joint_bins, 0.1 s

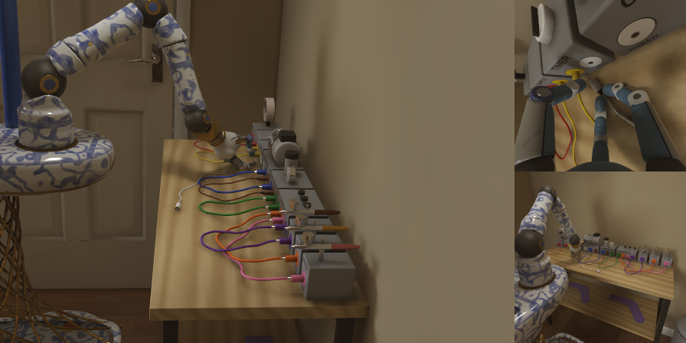R joints -26 52 -20 114 -40 -45 -150, 625 194 18, 62 44 -65, -54 -36 -76, 23, tips 0 -32 146, 12 7 147, -11 7 147. Torso joints 531. Base. Camera 421 -1585 660, 13 93 -35, 99 -11 6

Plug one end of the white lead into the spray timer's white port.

128 128 128 128 128 128 128 38 128 128 128 125 126 127 130 126 127 128 128 128 128
